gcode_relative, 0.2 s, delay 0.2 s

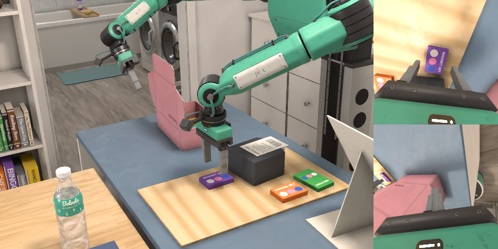R 678 -184 136, -20 52 -83, -18 -85 -49, 0. L 657 357 66, -1 0 -100, 6 -100 0, 73. Base. Camera 1187 1378 676, -37 -84 -39, -90 42 -5

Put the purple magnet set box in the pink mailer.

T2 G91 G1 X-0.5 Y-0.3 Z-9.8 A0.1 B-0.2 C0.0 S43.2
